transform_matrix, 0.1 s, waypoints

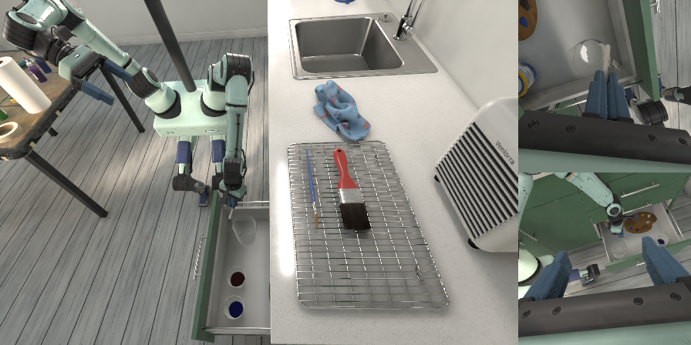R 279 -35 861, 11 74 -66, 99 -14 0, 94. L 376 220 373, 11 -15 -98, -46 -88 8, 5. Camera 867 396 1222, -61 -7 -79, -2 100 -7
right matrix: 0.094 0.990 0.107 0.279 0.655 -0.142 0.742 -0.035 0.750 0.000 -0.662 0.861; gripper: 0.094
left matrix: 0.882 -0.460 0.106 0.376 -0.443 -0.884 -0.148 0.220 0.161 0.084 -0.983 0.373; gripper: 0.005

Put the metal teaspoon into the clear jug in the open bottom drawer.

right matrix: 0.094 0.990 0.106 0.279 0.654 -0.142 0.743 -0.034 0.750 -0.001 -0.661 0.862
left matrix: 0.875 -0.481 -0.058 0.375 -0.482 -0.876 -0.010 0.230 -0.046 0.037 -0.998 0.293; gripper: 0.006
